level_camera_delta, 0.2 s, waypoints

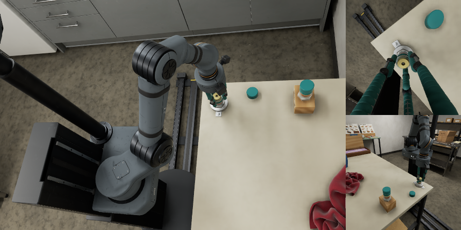R -129 1058 535, -1 100 0, 100 1 5, 40. Base. Camera 1116, -26 88 40, 96 28 0

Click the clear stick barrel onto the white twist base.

R500498500500500500491
